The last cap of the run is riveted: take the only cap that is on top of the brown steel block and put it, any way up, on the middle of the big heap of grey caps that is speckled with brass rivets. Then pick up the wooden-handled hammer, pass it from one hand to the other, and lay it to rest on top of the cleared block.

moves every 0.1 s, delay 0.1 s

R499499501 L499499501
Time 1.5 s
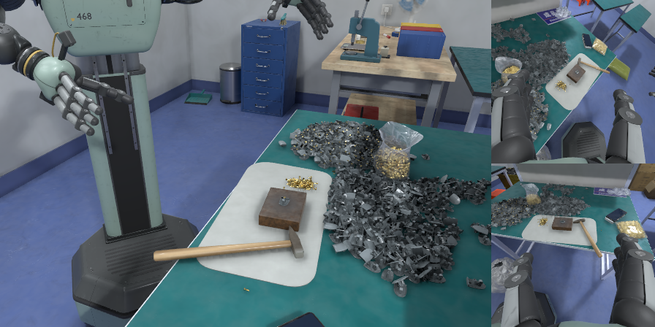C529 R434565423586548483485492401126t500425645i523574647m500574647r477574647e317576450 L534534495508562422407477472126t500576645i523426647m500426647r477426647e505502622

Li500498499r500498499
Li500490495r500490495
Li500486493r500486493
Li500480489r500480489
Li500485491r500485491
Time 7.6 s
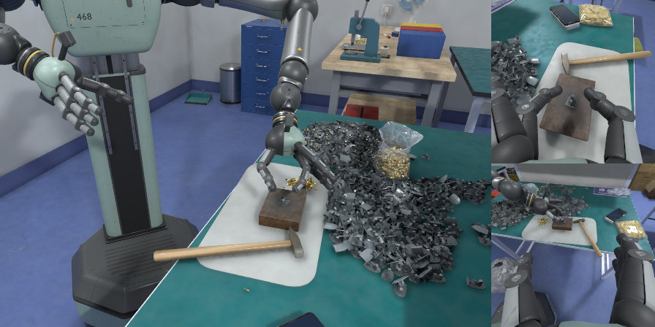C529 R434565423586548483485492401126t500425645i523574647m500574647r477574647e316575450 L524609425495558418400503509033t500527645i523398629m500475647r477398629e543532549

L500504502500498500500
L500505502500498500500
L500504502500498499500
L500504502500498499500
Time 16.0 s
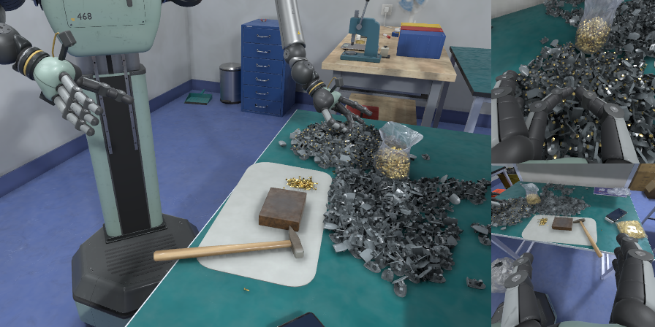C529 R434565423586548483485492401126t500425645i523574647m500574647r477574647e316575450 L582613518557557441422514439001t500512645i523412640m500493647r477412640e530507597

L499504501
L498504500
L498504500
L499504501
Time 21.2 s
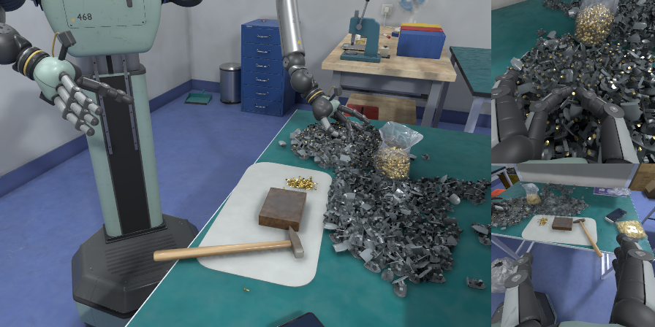C529 R434565423586548483485492401126t500425645i523574647m500574647r477574647e317576450 L582620518557557441422514439001t500511645i523413640m500493647r477413641e532512594

hold
hold
hold
hold
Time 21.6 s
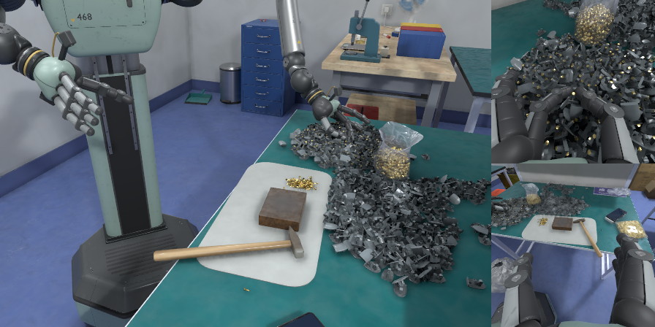C529 R434565423586548483485492401126t500425645i523574647m500574647r477574647e317576450 L582620518557557441422514439001t500511645i523413640m500493647r477413641e532512594

hold
hold
hold
hold
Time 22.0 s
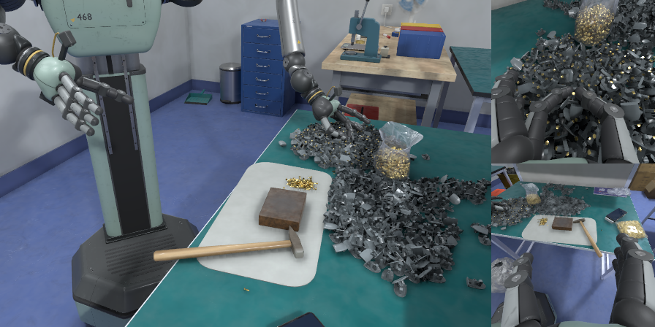C529 R434565423586548483485492401126t500425645i523574647m500574647r477574647e317576450 L582620518557557441422514439001t500511645i523413640m500493647r477413640e532512594

hold
hold
hold
hold
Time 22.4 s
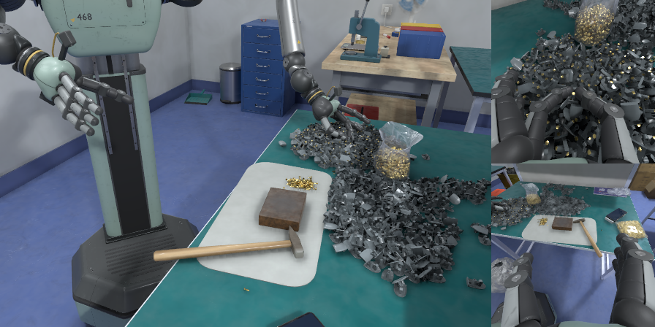C529 R434565423586548483485492401126t500425645i523574647m500574647r477574647e317576450 L582620518557557441422514439001t500511645i523413640m500493647r477413641e532512594

hold
hold
hold
hold
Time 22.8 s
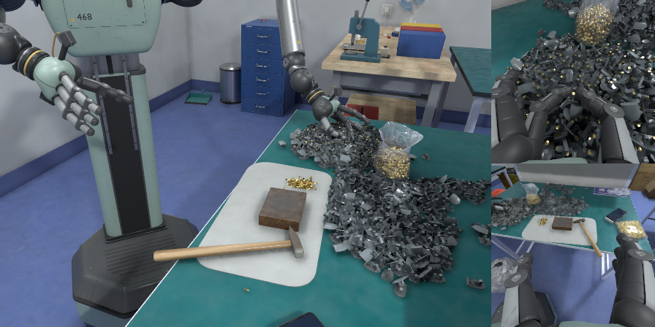C529 R434565423586548483485492401126t500425645i523574647m500574647r477574647e317576450 L582620518557557441422514439001t500511645i523413640m500493647r477413641e532512594

hold
hold
hold
hold
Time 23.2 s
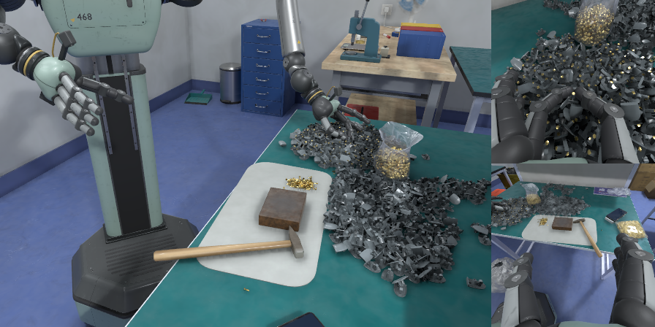C529 R434565423586548483485492401126t500425645i523574647m500574647r477574647e317576450 L582620518557557441422514439001t500511645i523413640m500493647r477413641e532512594

hold
hold
hold
hold
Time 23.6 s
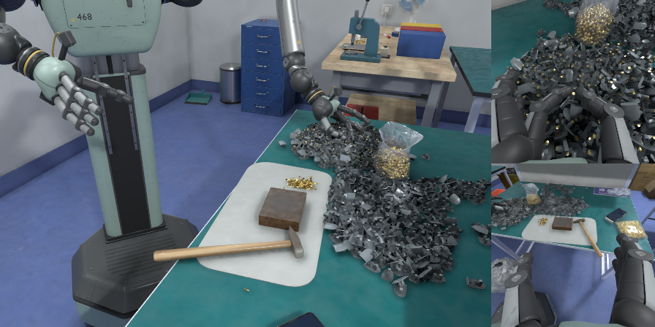C529 R434565423586548483485492401126t500425645i523574647m500574647r477574647e317576450 L582620518557557441422514439001t500511645i523413640m500493647r477413641e532512594

hold
hold
hold
hold
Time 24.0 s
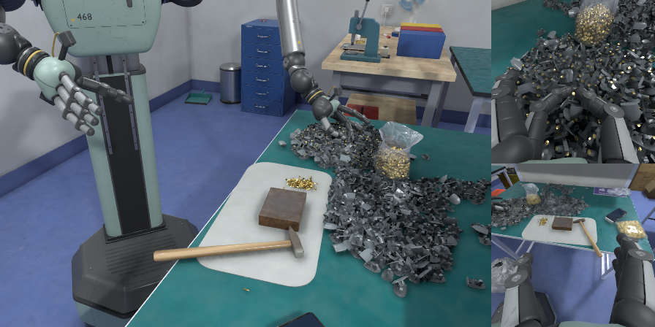C529 R434565423586548483485492401126t500425645i523574647m500574647r477574647e317576450 L582620518557557441422514439001t500511645i523413640m500493647r477413641e532512594

hold
hold
hold
hold
